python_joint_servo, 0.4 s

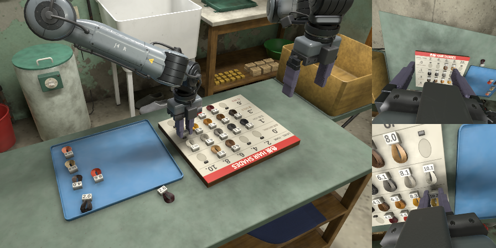R joints 16 42 -80 105 -45 -58 118, 172 -157 854, 0 0 -100, 7 -100 0, 23. L joints 4 0 -30 111 5 -115 26, 388 62 1082, 0 0 -100, 0 -100 0, 94. Torso joints 658. Base. Camera 821 -481 1461, -70 35 -62, 45 89 1
right.servo_j([0.271, 0.725, -1.395, 1.828, -0.781, -1.010, 2.055])
right.gripper.move(0.023)
left.servo_j([0.076, -0.002, -0.522, 1.944, 0.083, -2.012, 0.445])
left.gripper.move(0.094)
torso.move(0.658)
base.move(0.000, 0.000, 0.000)

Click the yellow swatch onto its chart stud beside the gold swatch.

right.servo_j([0.272, 0.717, -1.427, 1.782, -0.701, -0.986, 1.996])
right.gripper.move(0.000)
